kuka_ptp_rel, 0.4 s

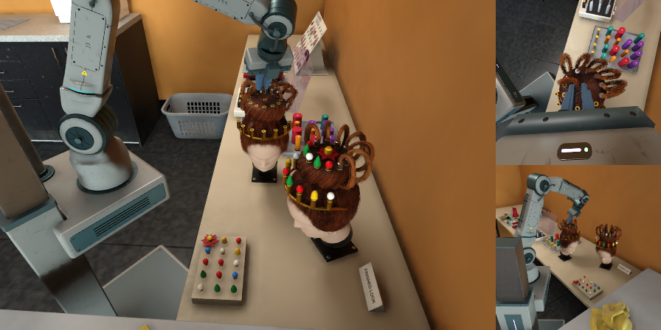R joints 48 16 3 98 29 75 -113, 452 -245 318, 26 42 -87, 85 -53 -1, 11. Torso joints 518. Base. Camera -176 -779 674, 57 55 -61, 68 -74 -2

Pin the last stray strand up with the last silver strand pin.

PTP_REL {A1 -0.06, A2 -4.32, A3 0.21, A4 6.04, A5 0.46, A6 -1.34, A7 -1.21}
GRIP(0.0)
